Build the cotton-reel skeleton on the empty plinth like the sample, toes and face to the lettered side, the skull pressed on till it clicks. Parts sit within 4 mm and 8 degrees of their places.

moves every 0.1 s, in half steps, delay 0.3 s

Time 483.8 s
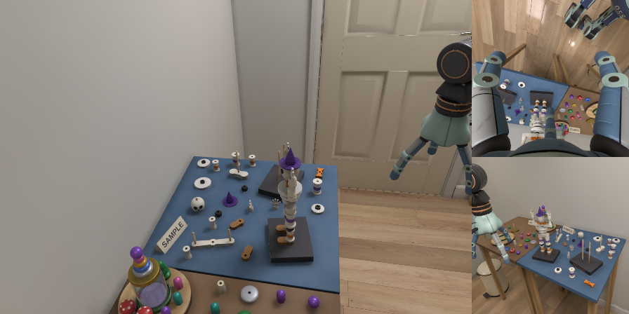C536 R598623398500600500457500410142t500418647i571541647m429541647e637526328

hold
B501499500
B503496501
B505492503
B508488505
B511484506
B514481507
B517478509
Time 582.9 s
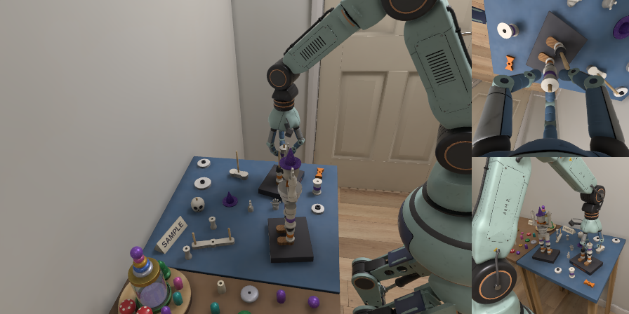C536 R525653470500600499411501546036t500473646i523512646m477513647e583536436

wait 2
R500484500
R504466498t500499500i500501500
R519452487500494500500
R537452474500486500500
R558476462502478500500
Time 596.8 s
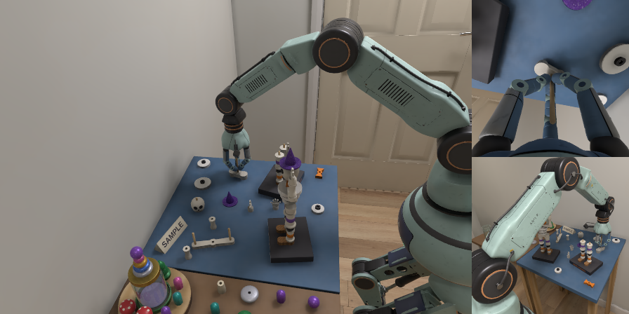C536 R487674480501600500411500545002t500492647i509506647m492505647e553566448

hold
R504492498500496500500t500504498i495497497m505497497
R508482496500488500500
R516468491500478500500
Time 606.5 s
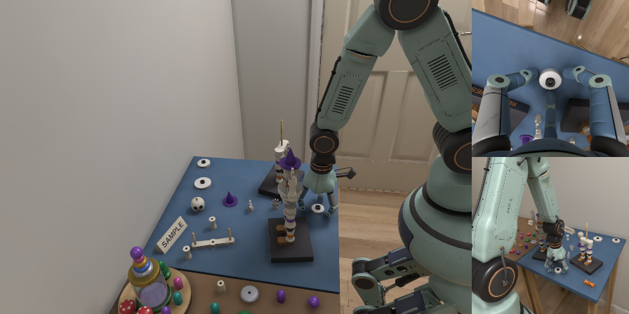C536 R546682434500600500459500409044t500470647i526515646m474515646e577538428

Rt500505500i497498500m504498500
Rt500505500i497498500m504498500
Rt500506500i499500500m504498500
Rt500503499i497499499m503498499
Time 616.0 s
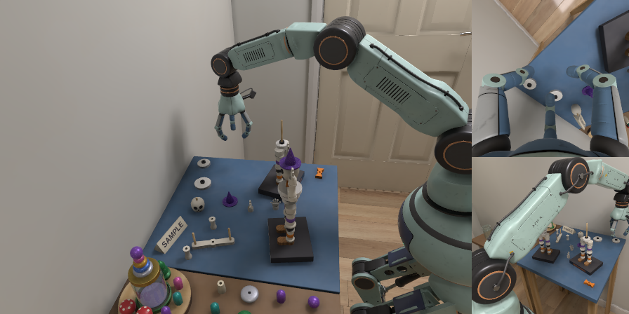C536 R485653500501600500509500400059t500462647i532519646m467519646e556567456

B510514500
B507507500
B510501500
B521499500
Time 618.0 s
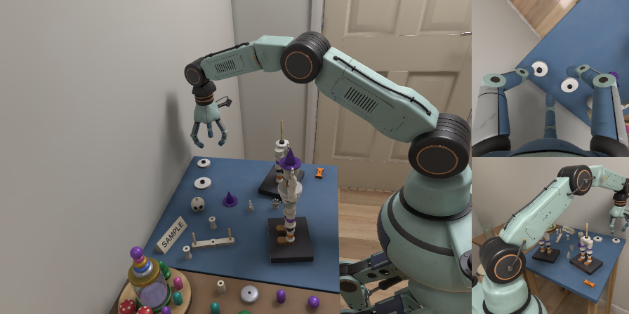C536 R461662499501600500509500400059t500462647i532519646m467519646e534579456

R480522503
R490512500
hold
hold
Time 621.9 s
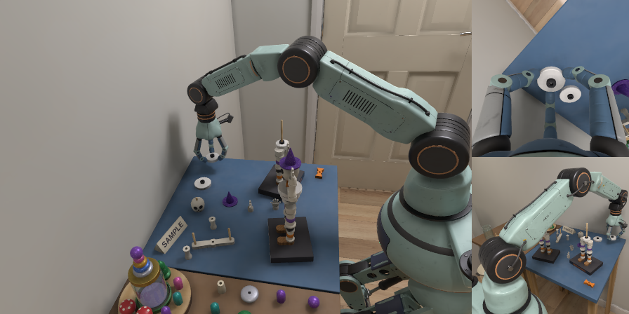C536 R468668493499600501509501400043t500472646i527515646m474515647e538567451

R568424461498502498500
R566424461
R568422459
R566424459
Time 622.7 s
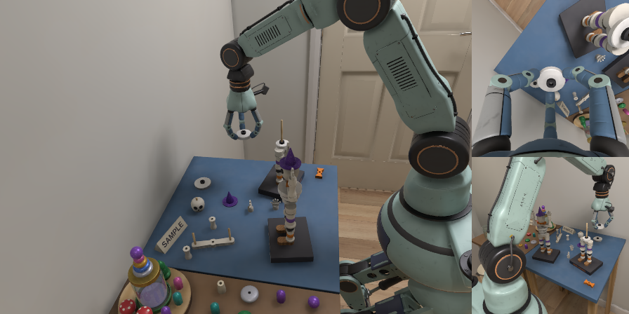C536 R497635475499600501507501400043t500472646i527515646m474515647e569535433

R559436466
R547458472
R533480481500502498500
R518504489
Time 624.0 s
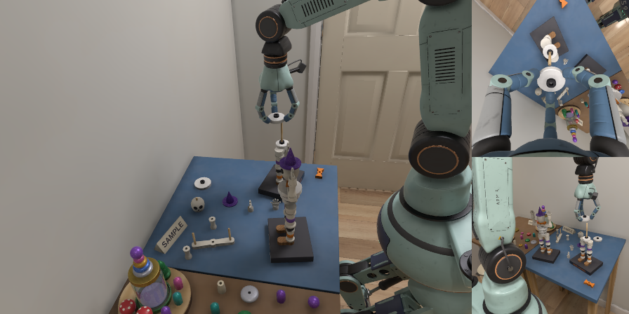C536 R518617462500600501505500400043t500472646i527515646m474515647e589527421

R521506519498500502500
R521510517498500502500
R514512511498500502500
R506514508
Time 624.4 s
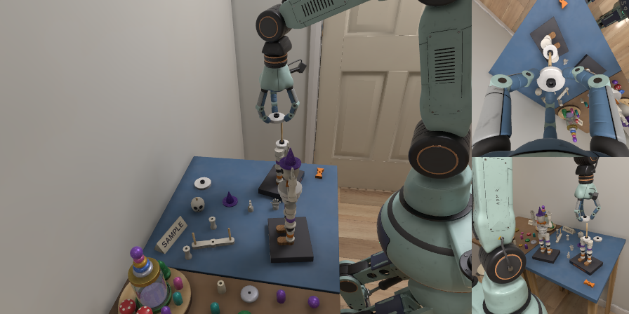C536 R520618464500600500505500400043t500472646i526515647m474514647e590527421

R502516502
R500530500
R500544500
R500554500
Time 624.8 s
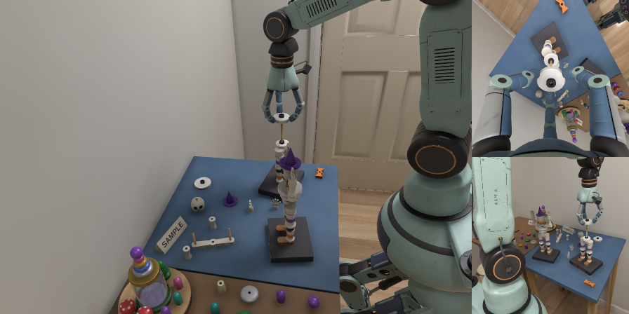C536 R522621466499600499505499400043t500472646i526515647m474514647e590527421

R500558500
R500552500
R500542498
R500526498
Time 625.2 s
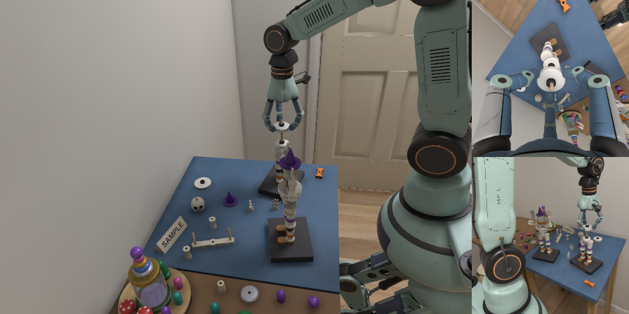C536 R522631466499600498505499400043t500472646i526515647m474514647e586528423

R500514500
hold
hold
Rt500503499i497497499m505497498
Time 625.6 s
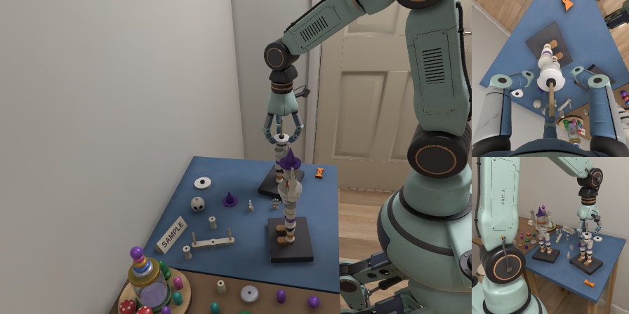C536 R522638466499600498505499400043t500472646i526515647m474514647e583529425

Rt500501500i499499500m502499500
Rt500499500i501501500m499501500
Rt500497500i503502500m497502500
Rt500495500i504503500m495502500
Rt500492500i506503500m494503500
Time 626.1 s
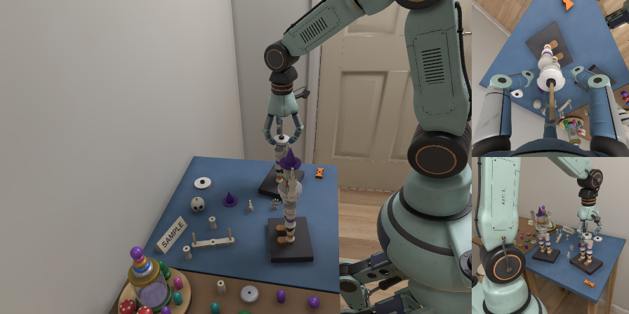C536 R522639466499600499505499400044t500471647i527515647m474515647e583529425

Rt500494500i503502500m496503500
Rt500497500
Rm500501500
hold
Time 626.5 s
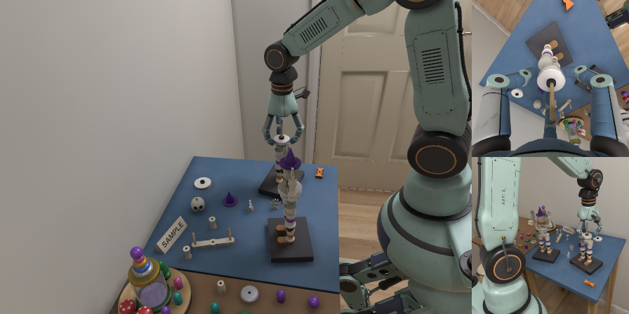C536 R522639466499600499505499400056t500465647i532518647m468517647e583529425

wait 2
R498484500
R494470498t500494500i505503500m495503500
R478468491t500493500
R455474484500498500500i505503500
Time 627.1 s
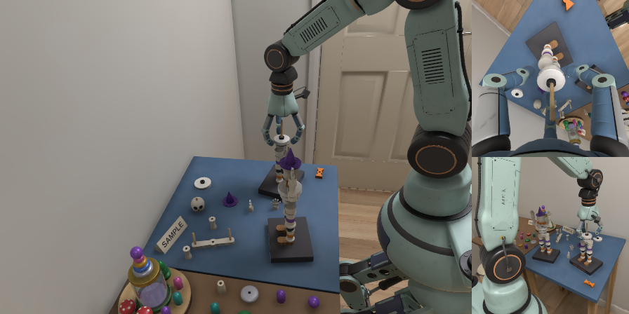C536 R522637466499600499505499400058t500463647i532518647m468519647e584529425

R431498477
R415524471
R407536472500498498500
R405538474
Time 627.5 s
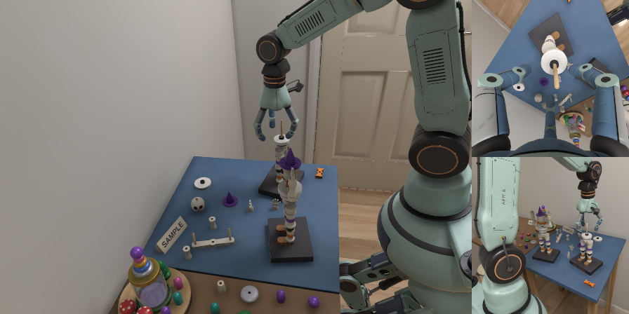C536 R513633463499600499506499400070t500457647i537521647m463521647e580530426

R403540486502498502500
R404542500502498502500
R402542512
R405540524500498502500
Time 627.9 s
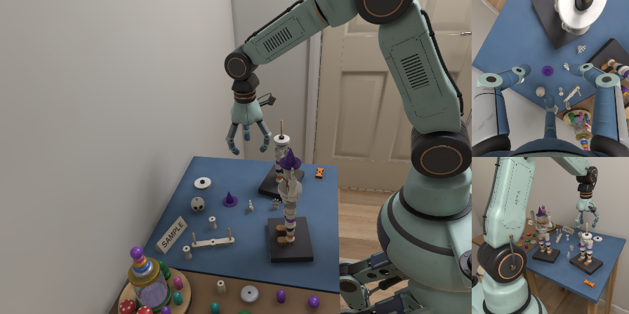C536 R492641458500600500507500400070t500456647i538522647m463521647e564537430

R409540538
R414542546500498502500
R420550545
R430560541
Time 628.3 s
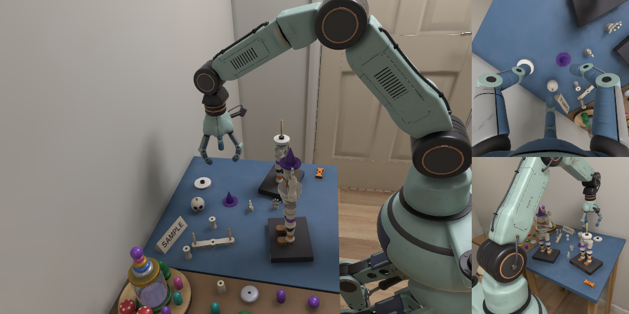C536 R471650463500600500509500400070t500456647i538522647m463521647e546552436

R449570530502498500500
R471570519
R488554508500500502500
R498534504
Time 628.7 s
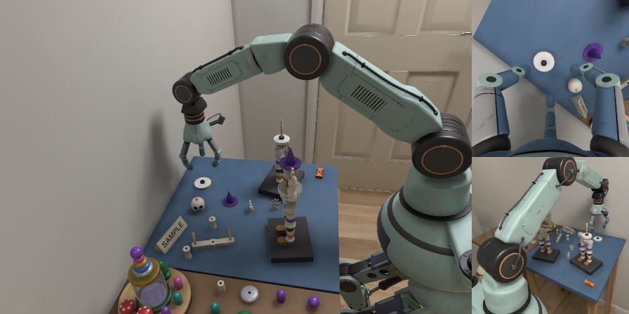C536 R457662471501600500510500400070t500456647i538522647m463521647e533570442

hold
R500504500
hold
hold
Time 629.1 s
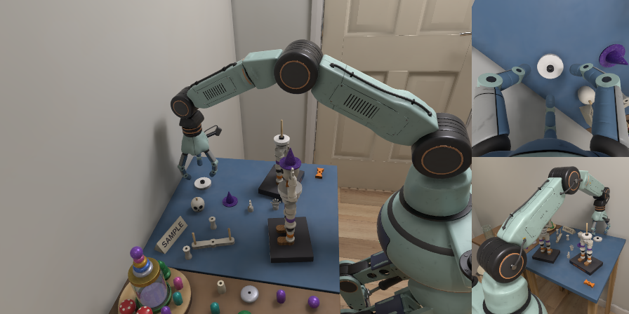C536 R455671472501600500510500400070t500456647i538522647m463521647e530575443

hold
R500516500
R502534500
R502546500
R500550500
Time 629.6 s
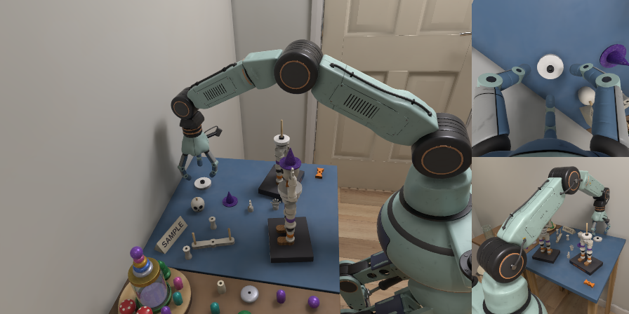C536 R455672472500600500510500400070t500456647i538522647m463521647e530576443

R500540500
R500524500
R500510500
hold
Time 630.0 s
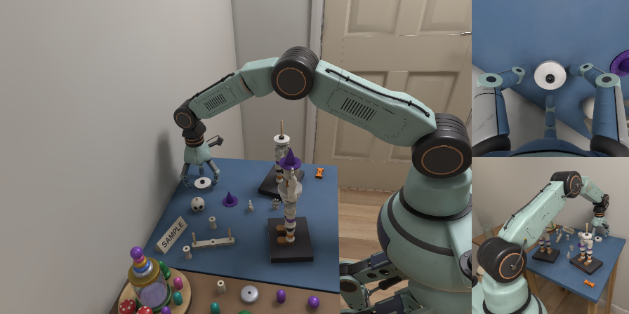C536 R455682472501600500510500400070t500456647i538522647m463521647e528580444

Rt500505500i496498500m504497500
hold
Rt500505500
Rt500505500i496498500m505498500
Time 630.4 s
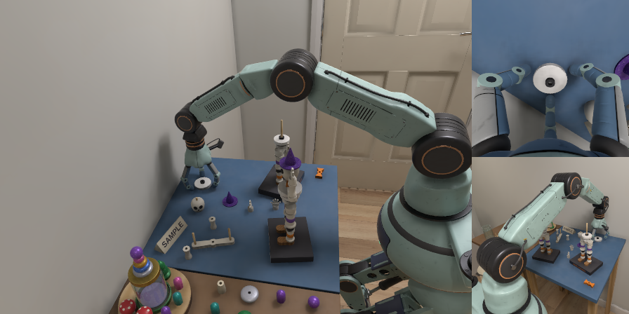C536 R455683472500600500510500400070t500457647i538522647m463521647e528581444

Rt500505500i496498500m505498500
Rt500505500i496498500m505498500
Rt500505500i496498500m505497500
Rt500505500i496498500m505497500
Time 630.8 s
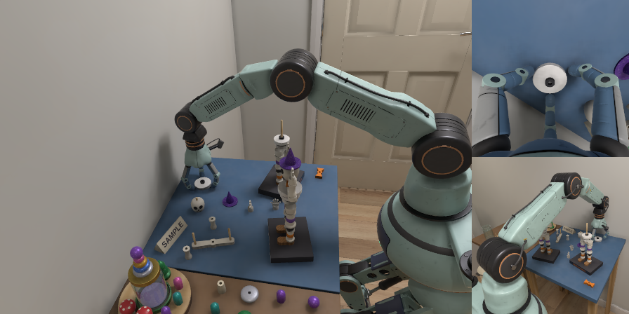C536 R455682472500600500510500401061t500464647i535520647m466519647e528581444

Rt500505500i496498500m505497500
Rt500502499i498499499m502499499
Rt500505498i494496498m506496498
Rt500504498
hold
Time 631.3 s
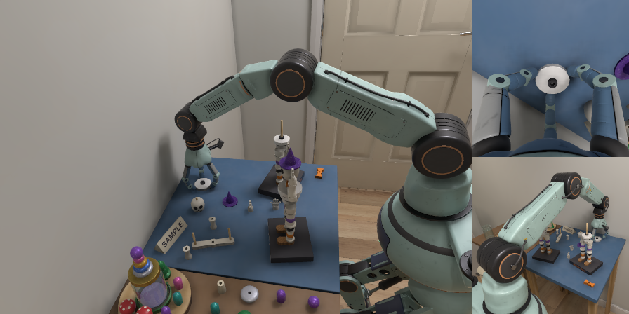C536 R455683472500600500510500401053t500469646i533519646m469518646e528581444

Rt500504499m506496499
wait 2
R502488500
R506470500
R522446497
R540428492
R552416492500502500500
R560414492
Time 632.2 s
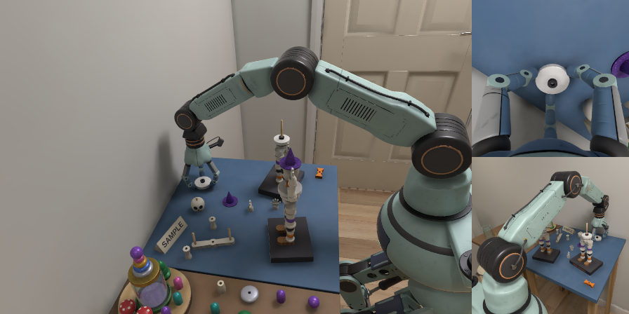C536 R456678472500600500510500400053t500469646i533519646m470517647e530575443

R562416489
R562418489500502498500
R564418491
R566422489
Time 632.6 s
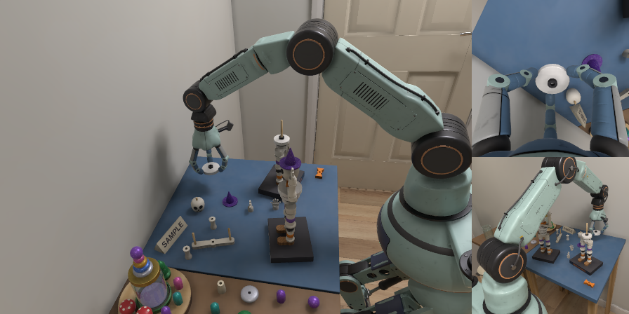C536 R468660470499600500509500400053t500469646i533518646m470517647e542557440

R570426489500502498500
R574428489
R576432489
R580436487498502498500i494498499
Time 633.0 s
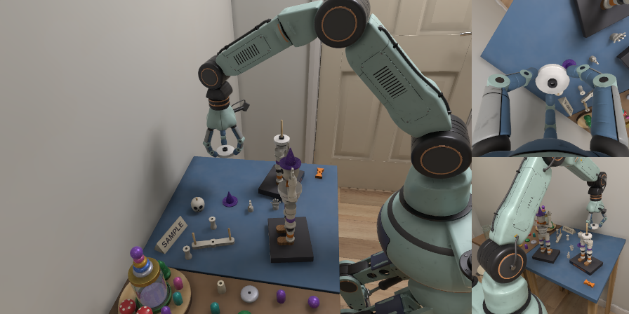C536 R482643468500600501508501400053t500469646i533518646m470517647e557543435

R582440487
R582444487500502498500
R576452489
R566460491500502498500
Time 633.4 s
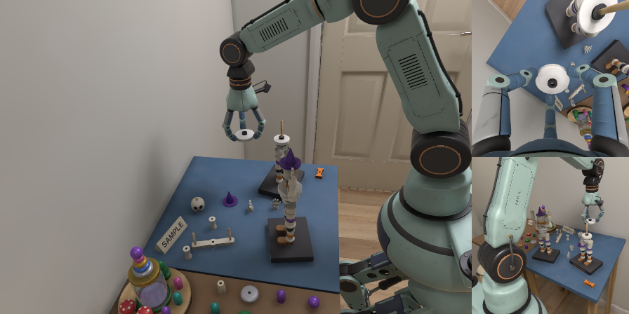C536 R499628465500600500506500400053t500469646i532519646m470517647e574532428

R544474494
R526484495
hold
R502498500
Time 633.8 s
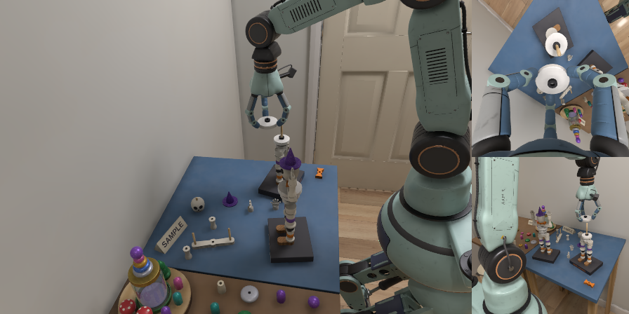C536 R514619462500600500505500400053t500469646i532519646m469517647e587527422

hold
hold
hold
hold
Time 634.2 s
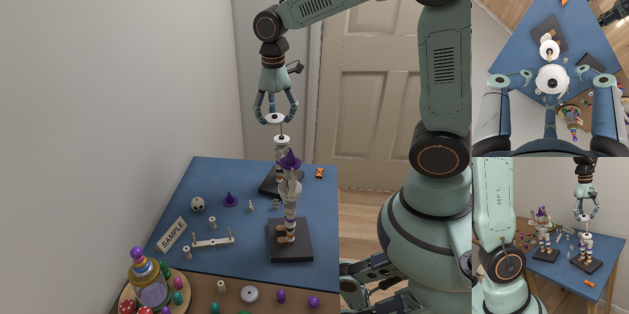C536 R517617462500600500505500400053t500469646i532519646m469517647e588527421

Ri495496499m507497498
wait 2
R510502510
R523504519498500502500
R527506525
